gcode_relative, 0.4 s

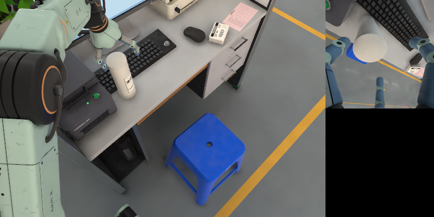R 449 422 993, 19 3 -98, 97 16 19, 119, tips 0 -67 146, 58 34 146, -58 34 146. Camera 220 -108 1645, 27 36 -89, 73 -68 -6

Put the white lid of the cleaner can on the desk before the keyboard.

G91 G1 X-0.2 Y0.0 Z-23.8 A0.0 B0.0 C0.0 S119.0
